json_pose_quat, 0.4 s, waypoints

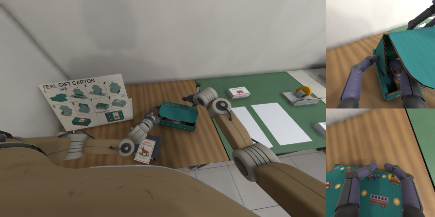R 558 -36 108, 54 22 -81, 12 -97 -19, 16, tips 0 -16 146, 0 16 147. L 461 122 104, 93 -24 -27, -25 -97 0, 0, tips 0 7 143, 0 -7 144. Base. Head 14 55. Camera 86 18 657, 55 14 -82, 24 -97 0
{"right": {"position": [0.558, -0.036, 0.108], "rotation": [0.107, -0.951, -0.032, -0.287], "gripper": 0.016, "thumb": [0.000, -0.016, 0.146], "index": [0.000, 0.016, 0.147]}, "left": {"position": [0.461, 0.122, 0.104], "rotation": [0.077, 0.791, -0.103, 0.599], "gripper": 0.000, "thumb": [0.000, 0.007, 0.143], "index": [0.000, -0.007, 0.144]}, "base": [0.000, 0.000, 0.000], "head": [0.245, 0.959]}

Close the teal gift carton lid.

{"right": {"position": [0.562, -0.038, 0.076], "rotation": [0.107, -0.949, -0.035, -0.293], "thumb": [0.000, -0.017, 0.146], "index": [0.000, 0.016, 0.146]}, "left": {"position": [0.462, 0.123, 0.103], "rotation": [0.078, 0.792, -0.102, 0.597], "thumb": [0.000, -0.008, 0.135], "index": [0.000, 0.015, 0.133]}}
